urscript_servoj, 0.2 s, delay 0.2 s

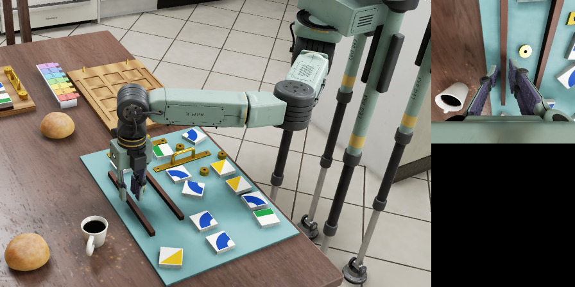R joints -44 96 90 72 84 92 65, 841 87 47, 0 0 -100, -100 5 0, 22. Torso joints 574. Base. Camera 1369 1023 986, -51 -63 -59, -82 57 11
servoj([-0.7738, 1.6769, 1.5784, 1.2611, 1.4665, 1.5972, 1.1350])
rq_move(207)
set_torso([0.574])
set_base([0.000, 0.000, 0.0000])

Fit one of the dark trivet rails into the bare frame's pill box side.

servoj([-0.7796, 1.6585, 1.5922, 1.2686, 1.4799, 1.5780, 1.1435])
